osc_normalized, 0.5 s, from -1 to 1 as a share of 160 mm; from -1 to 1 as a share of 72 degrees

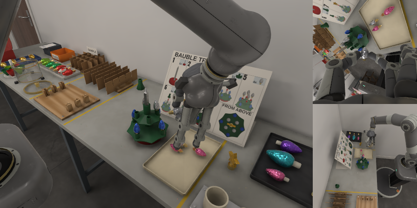R 514 -175 229, 7 52 -85, -52 -71 -48, 21, tips 0 -24 175, 30 105 171, 0 21 178, -30 105 171. Base. Camera 127 -452 571, 60 57 -56, 68 -73 -2

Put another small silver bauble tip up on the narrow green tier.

[0.018, 0.309, 0.293, 0.123, -0.418, 0.402, 0.92, 0.000, 0.000, 0.000, 0.000, -0.016, 0.005, 0.000, 0.000, 0.000, 0.000, -0.016, 0.005, 0.000, 0.000, 0.000]
